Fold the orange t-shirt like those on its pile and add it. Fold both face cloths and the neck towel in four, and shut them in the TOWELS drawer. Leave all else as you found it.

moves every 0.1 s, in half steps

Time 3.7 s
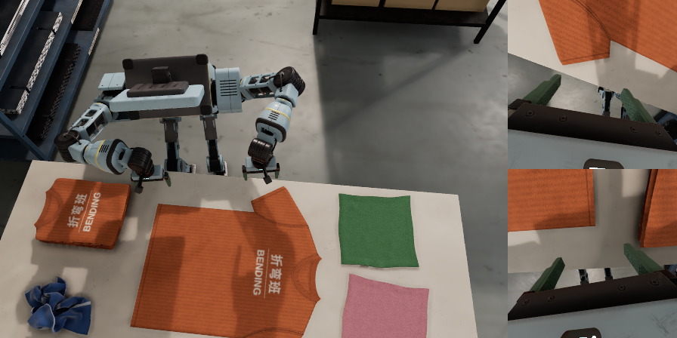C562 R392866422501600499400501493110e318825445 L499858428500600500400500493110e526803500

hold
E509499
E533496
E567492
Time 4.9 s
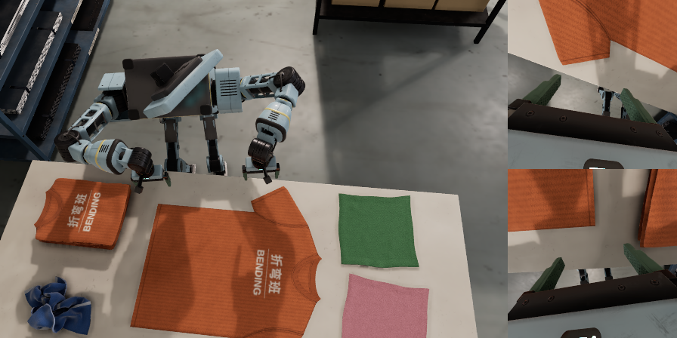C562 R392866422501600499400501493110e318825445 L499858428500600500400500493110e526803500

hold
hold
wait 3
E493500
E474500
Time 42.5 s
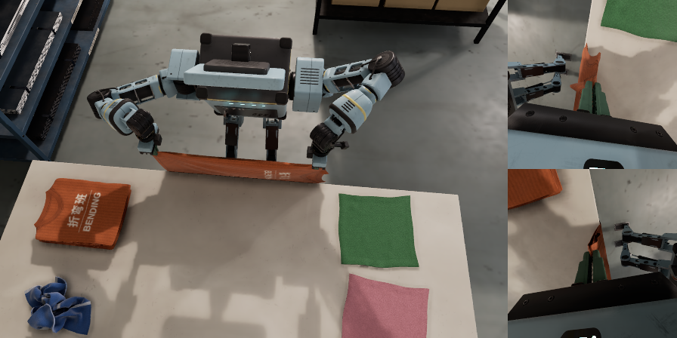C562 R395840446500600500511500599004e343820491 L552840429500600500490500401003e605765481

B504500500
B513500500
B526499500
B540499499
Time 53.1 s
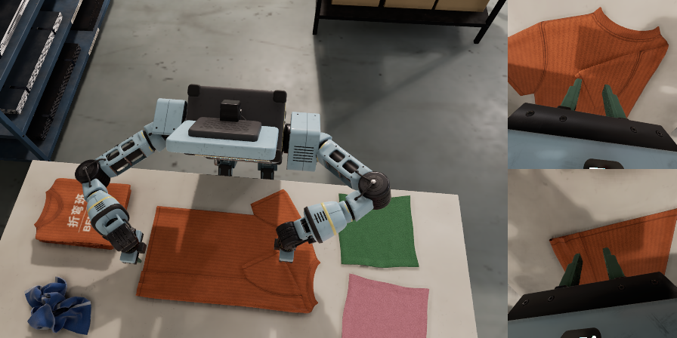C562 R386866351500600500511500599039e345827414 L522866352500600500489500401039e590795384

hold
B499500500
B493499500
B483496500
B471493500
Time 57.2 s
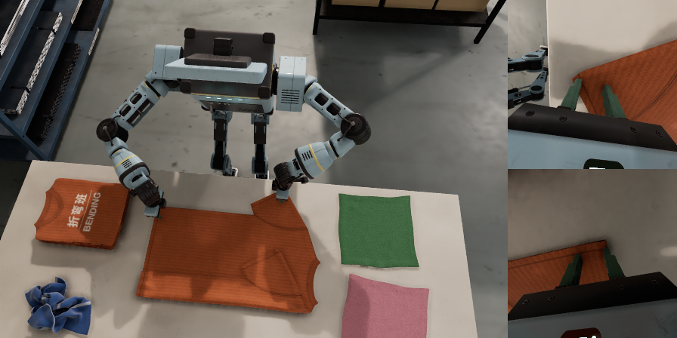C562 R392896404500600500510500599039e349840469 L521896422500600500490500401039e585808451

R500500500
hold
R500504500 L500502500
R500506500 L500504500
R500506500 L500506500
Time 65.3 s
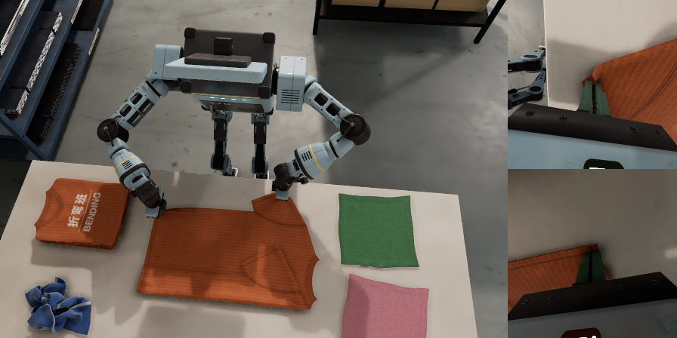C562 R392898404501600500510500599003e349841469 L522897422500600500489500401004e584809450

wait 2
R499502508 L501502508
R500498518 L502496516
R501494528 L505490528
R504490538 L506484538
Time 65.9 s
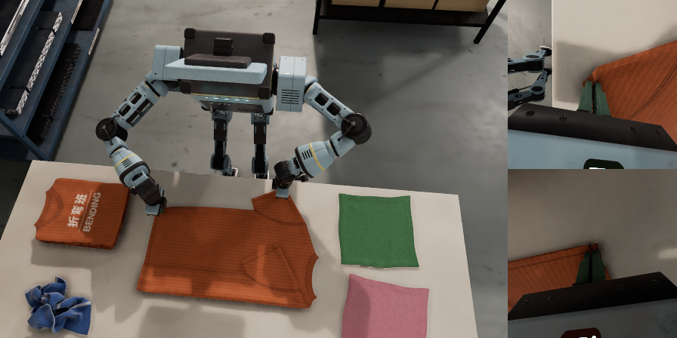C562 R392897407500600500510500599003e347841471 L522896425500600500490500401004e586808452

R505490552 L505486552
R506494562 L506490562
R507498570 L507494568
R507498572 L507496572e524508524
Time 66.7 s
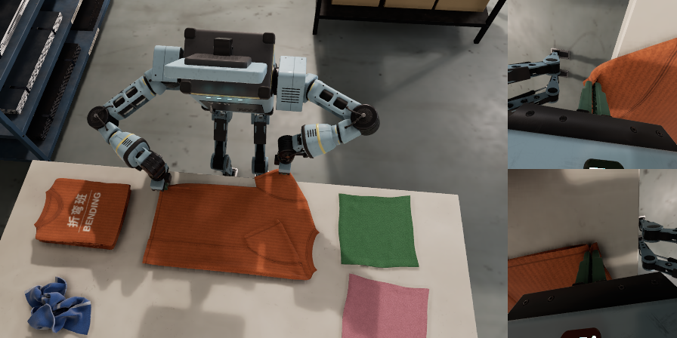C562 R394895433500600500510500599003e336840485 L524893450500600499490499401004e595809461

R502496516 L503490512e507502507
R500494502 L499482494e502494504
R499494492 L498472476
R499492488 L496464462
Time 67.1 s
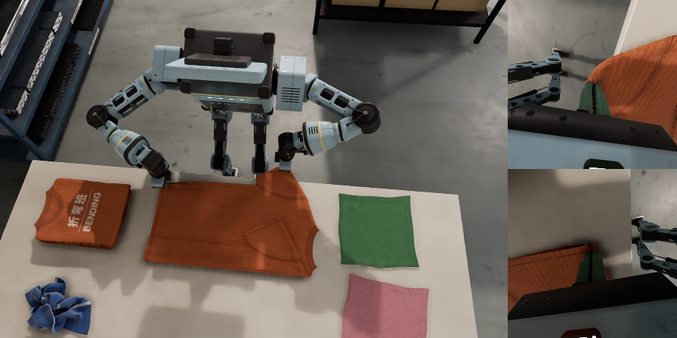C562 R395894434500600500510500599003e336840486 L525889450500600500490500401004e596807462

R499490486 L495458452
R498486482 L495456448
R500488480 L495458446
R500488482 L495460444
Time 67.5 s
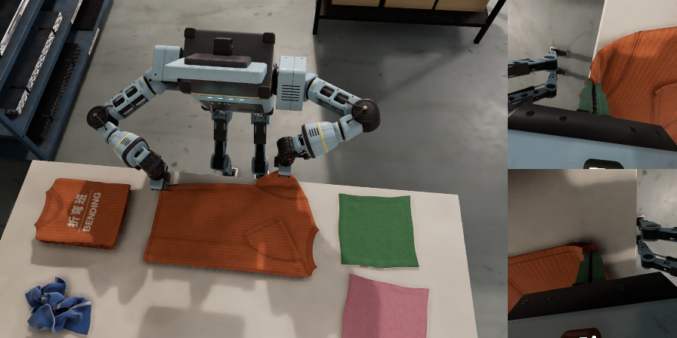C562 R394891431501600500510500599003e337839483 L523880439500600500490500401004e594802461

R498490484 L495466446e487486489
R498492484 L495470448496500500500e487492489
R498492484 L495472448e487488489
R498492482 L495474446494500501500e483486488
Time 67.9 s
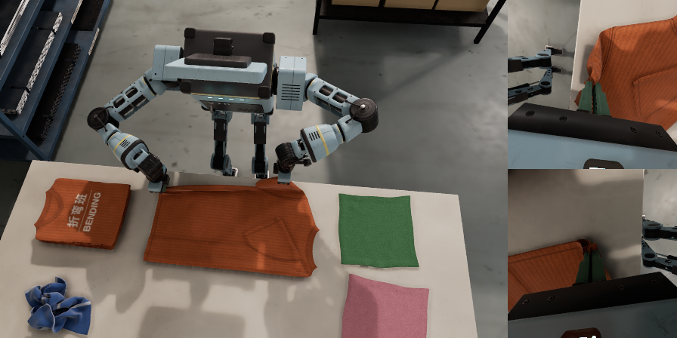C562 R394889427500600500510500599003e338838481 L522872428499600499490499401004e591799459

R498494482 L495476444494498499500e487492487
R496492482 L495476444494500501500e483492486
R498494482 L495480444494500501500e485490487
R498496482 L495484444492500501500e483494486
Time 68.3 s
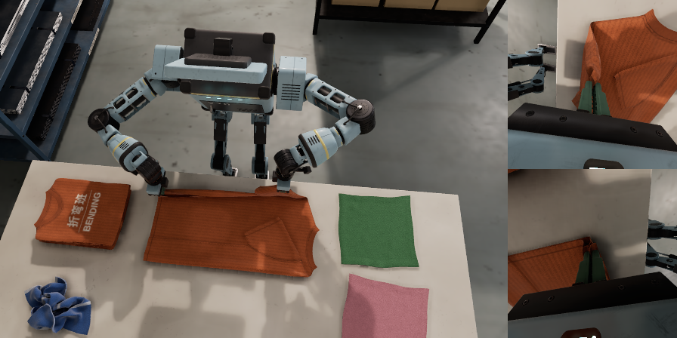C562 R394888424501600500510500599003e340838479 L521867416499600494490494401004e587797456

R498498484 L495490446494500501500
R498498484 L495496446494500501500
R498500484 L495504446494500501500
R498502482 L495510444494500501500
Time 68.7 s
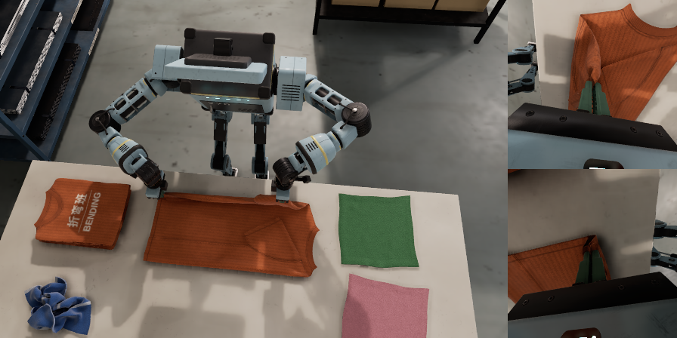C562 R393887420500600500510500599003e341838477 L520866404499600490490490401004e583796452

R498504482 L495514444494500501500
R498506484 L495520444492500501500
R498508484 L495526444492500501500
R498508484 L495528446494500501500e476522476
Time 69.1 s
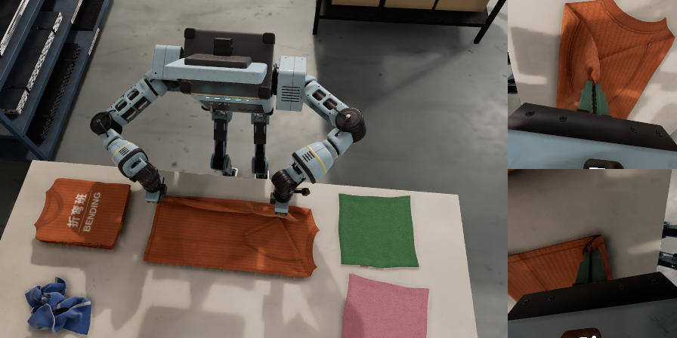C562 R393888416500600500510500599003e343838475 L519870392498599485490485402004e577798447

R499510486 L495530448494500501500e478524478
R499510486 L495530450492500501500e476522478
R499508488 L494530454
R499510488 L496534456494500501500
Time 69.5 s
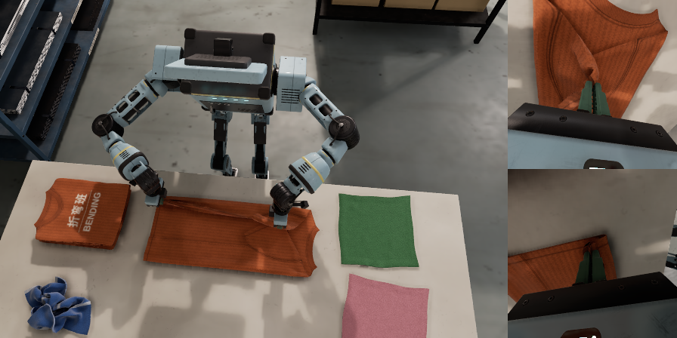C562 R393891413500600501510499599003e344839474 L518877381498598482490482402004e572803443

R499510486 L496534458
R499512488 L496538460496500500500
R499512490 L496540462496500500500
R499512490 L496544462494500501500
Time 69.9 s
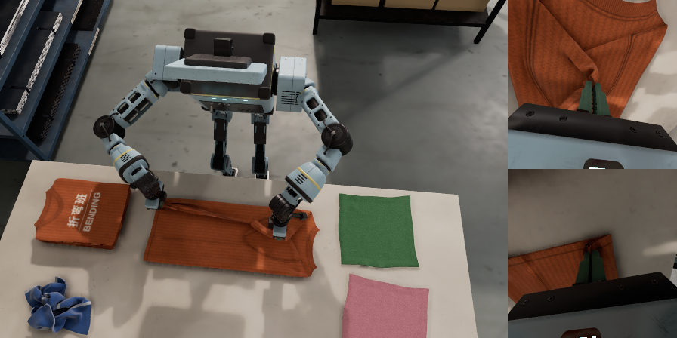C562 R392893411500600500510500599003e346840473 L517885372498598479490479403004e566808439

R499512492 L497540468e481534488
R499510494 L495536474496500500500e487548489
R499508494 L496528480e496548496
R500506496 L501522488e498540498
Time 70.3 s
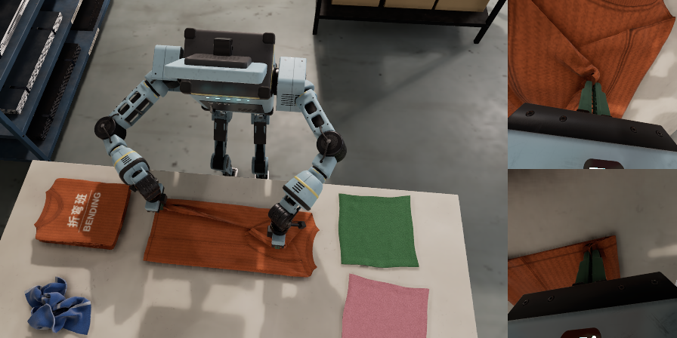C562 R392895409500600500510499599003e347841472 L516893366498597477490477403004e563817437

L501508492e500520500
hold
hold
hold
L500502500
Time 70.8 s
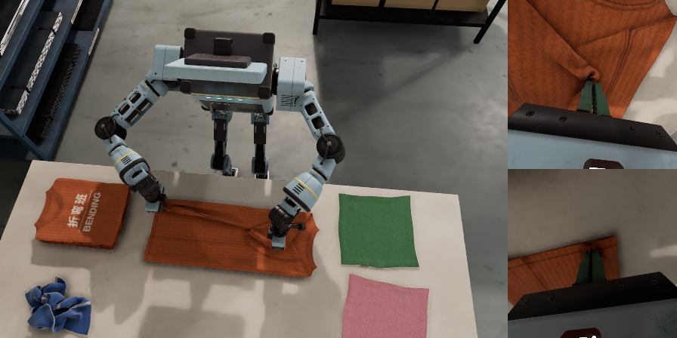C562 R392895409500600500510500599003e347841472 L516894365498597476490476403004e563820437

hold
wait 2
R499498490 L498498496
R498496482500500500511 L497496494500500500510e500508502
R498496480 L497494494498500500500
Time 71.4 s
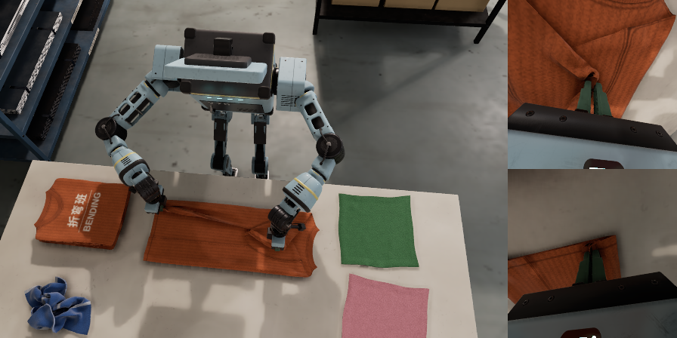C562 R392895407500600500510500599008e348841471 L516893365498597476490476403013e563821437

R498496484500500500526 L500496496496500500521
R499496488 L500492498494500501500
R499498488500500500516 L500494498496500500516
R498494480 L500490496496500500500
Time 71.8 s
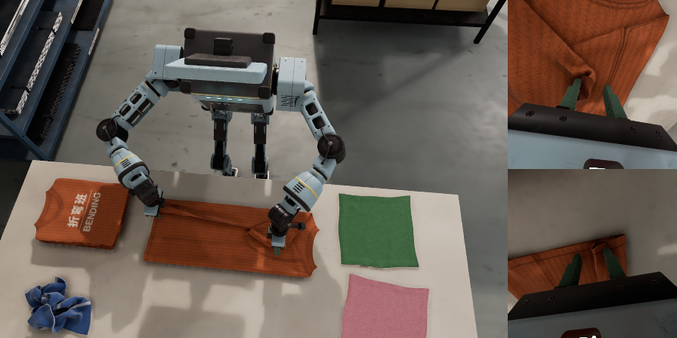C562 R392894404501600501510499599044e349840469 L516892364497596473490473404044e564820437

R497488472 L499484494496500500500
R498476460 L499474492496500500500
R496466456 L499464494
R496464462 L498462498502500500500
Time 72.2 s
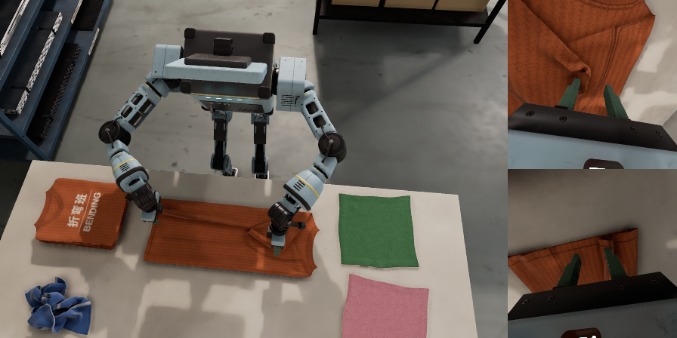C562 R391889397501600501510499599044e354838464 L515887363497596471490471405044e564818437

R495464472498500502500 L494464505506500499500
R494464478 L489466513510500499500
R492462481 L482464518510500499500e492494497
R492464483 L476466524510500499500e496518496
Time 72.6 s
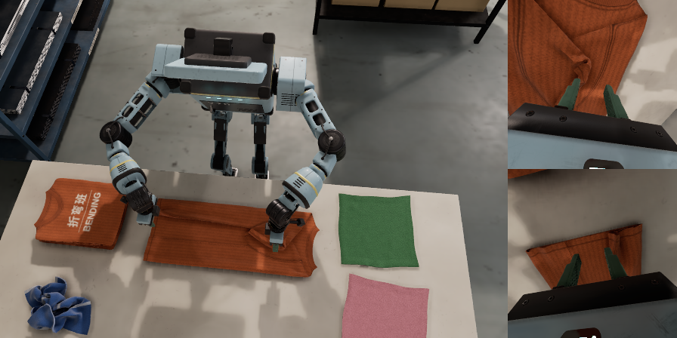C562 R390881391500600500510500599044e356833461 L513879365497597476490476403044e563815437

R491464487 L476470526510500499500e498544498
R489462489 L488480519506498499500e498544498
R489458489 L497490506502498500500e498520500
R491472495
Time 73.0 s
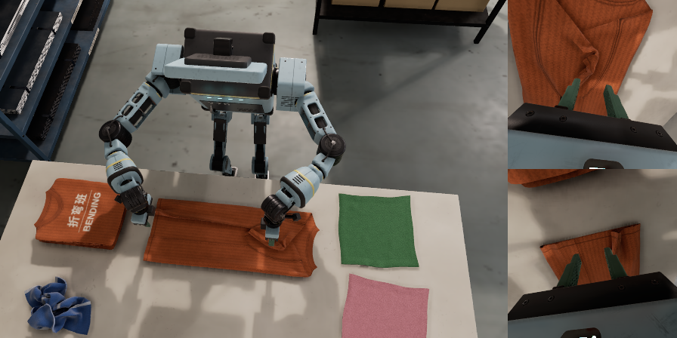C562 R387873389500600500510500599044e357829459 L510875369498598481491481402044e563822437

R496488498
L500500500
hold
hold
B505498495
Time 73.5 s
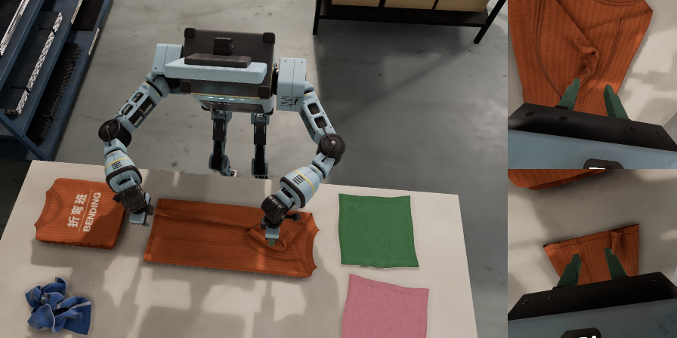C562 R387871389500600500510500599044e357828459 L510875369498598481491481402044e563821437

B516493482
B529487466
B540481452
B548477443
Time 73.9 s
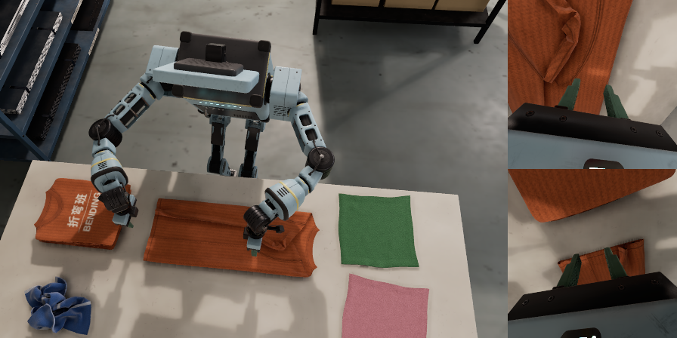C562 R368871386499600500519500598044e345828459 L489874356496598481482481404044e547821418

B553475437
B553475437
B549477442
B542480450
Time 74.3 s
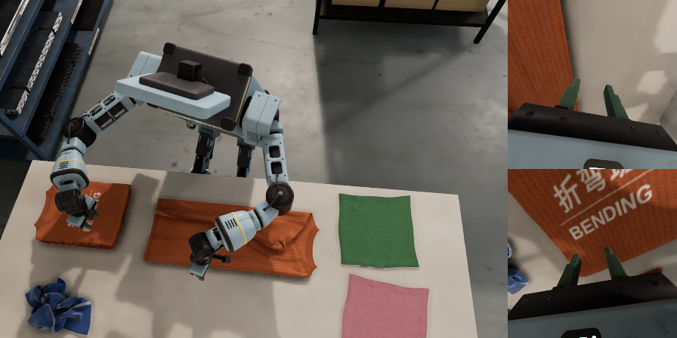C562 R328872387500600500537500593044e319828463 L441875334493598483464481408044e510821385

B531485463
B518492478
hold
hold
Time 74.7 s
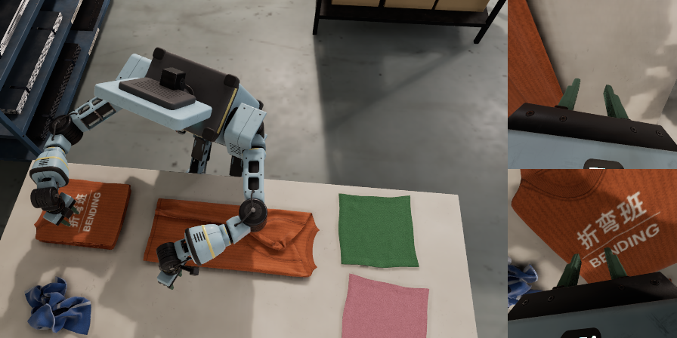C562 R311872389500600500544500590044e309828466 L420875328492598483457482411044e493821374

hold
hold
hold
hold
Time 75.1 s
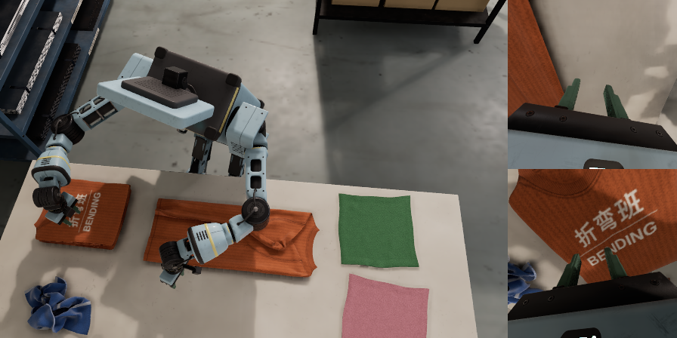C562 R312872390500600500544500590044e309828466 L422875329492598483458481411044e494821374

hold
hold
hold
L501498497500502500500
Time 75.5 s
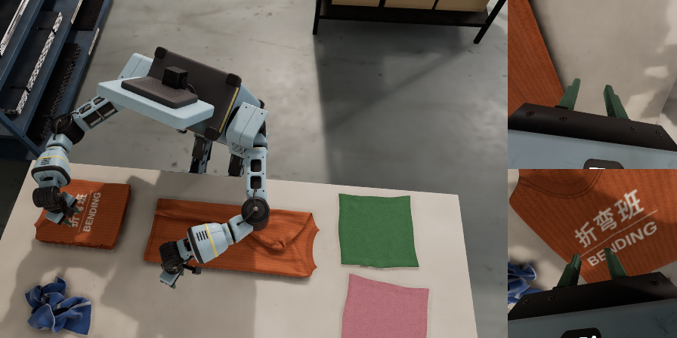C562 R312871390500600500544500590044e309828466 L422874329492598483458481411044e494821374

L505496496498504501500
L506492495496506500500
L510488493494510501500e513484500
L511486490494512501500e516478501
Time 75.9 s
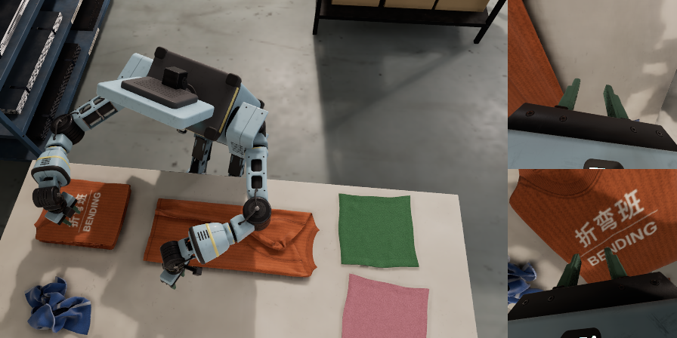C562 R312871390500600500544500590044e309828466 L423873328491598481453479414044e496820374

L514484487494514501500e519478502
L516484488492516502500e523478502
L520480486489518501500e529474504
L524478486489520501500e529472504
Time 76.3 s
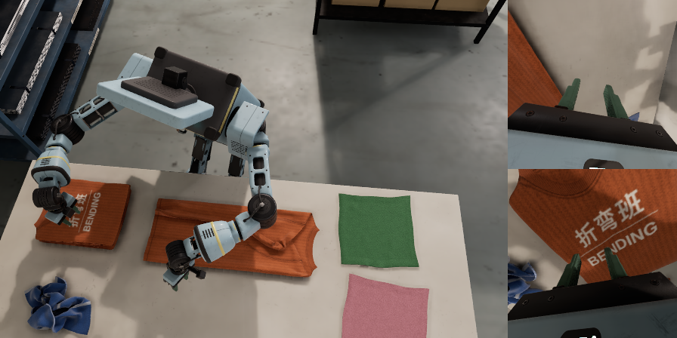C562 R312872389500600500544500590044e309828466 L426869325487596476444473422044e501815375

L526478485489522501500e535470508
L531478485489524501500e537472509
L534476488489526501500e538468510
L537476489487528500500e545464516
